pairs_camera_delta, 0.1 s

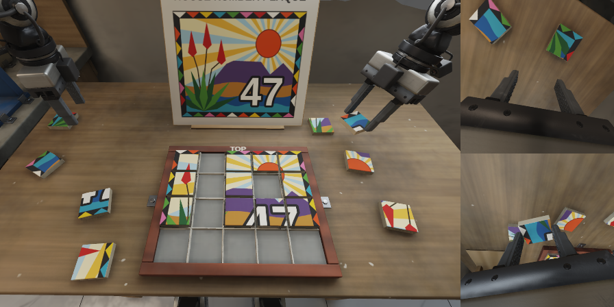R 292 -82 464, -29 67 68, 39 73 -56, 51. L -363 -104 483, -6 62 78, -21 -77 60, 66. Base. Head -1 53. Camera 387, 0 -61 -80

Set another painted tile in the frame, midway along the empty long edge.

R: position x=-16 y=+13 z=-10 rotation rx=-0.5 ry=-5.8 rz=-7.6 grip=-5 | L: position x=-43 y=-8 z=+15 rotation rx=+0.5 ry=+5.7 rz=+5.1 | base forward=+0 left=+0 turn_left=+0.0
